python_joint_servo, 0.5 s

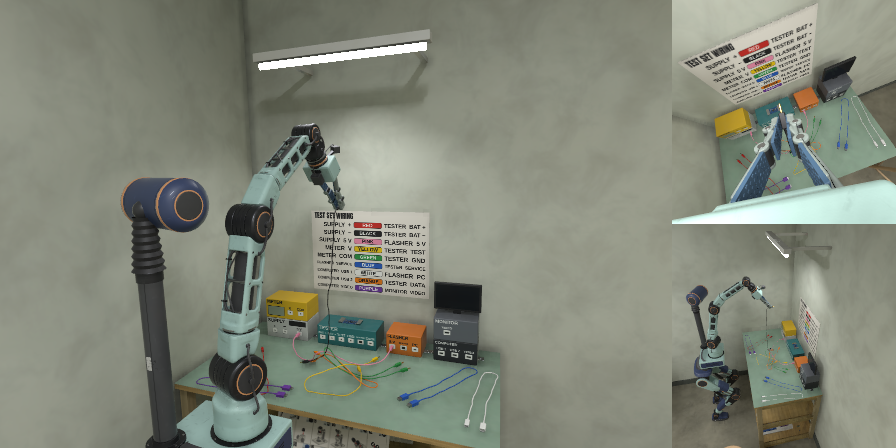R joints 24 6 19 52 -4 84 2, 545 -70 1366, 63 -9 -77, -14 -99 0, 10. Torso joints 234. Base. Camera -755 -580 1510, 92 37 -15, 37 -93 -3
arm.servo_j([0.414, 0.096, 0.336, 0.908, -0.066, 1.458, 0.034])
arm.gripper.move(0.010)
torso.move(0.234)
base.move(0.000, 0.000, 0.000)

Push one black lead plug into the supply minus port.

arm.servo_j([0.423, 0.025, 0.312, 0.813, -0.031, 1.291, 0.014])
arm.gripper.move(0.000)
